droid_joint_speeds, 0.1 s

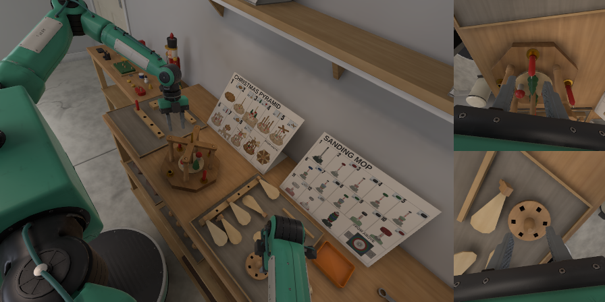R joints 89 80 -99 118 -96 83 -97, 457 -440 84, -1 -4 -100, -71 -71 4, 50. L joints 112 43 -120 111 116 -59 128, 525 143 152, -9 -31 -95, 96 -29 0, 42. Torso joints 617. Base. Camera 181 -432 773, 52 42 -74, 74 -65 14

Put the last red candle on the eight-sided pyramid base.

[0.00, 0.00, 0.00, 0.00, 0.00, 0.00, 0.00, 0.54, 0.14, 0.31, -0.05, 0.09, -0.26, -0.60, -0.82, 0.62, 0.000, 0.000, 0.000, 0.00]
